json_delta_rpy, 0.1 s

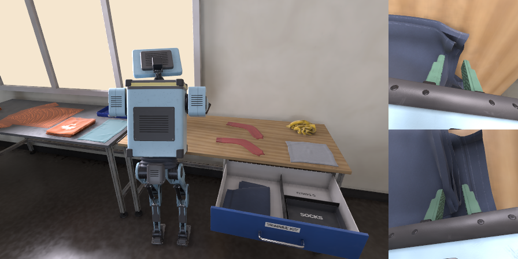R 617 19 233, 14 42 -90, 98 -20 6, 34. L 651 194 221, 5 -10 -99, 98 -18 7, 34. Base. Camera -1294 -332 1031, 90 8 -44, 7 -100 -3

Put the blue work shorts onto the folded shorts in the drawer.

{"right": {"position": {"x": 5.1, "y": -0.9, "z": 1.6}, "rotation": {"roll": -0.1, "pitch": -1.0, "yaw": -0.5}}, "left": {"position": {"x": 5.2, "y": -1.1, "z": 2.0}, "rotation": {"roll": -0.4, "pitch": -1.1, "yaw": 0.0}}}
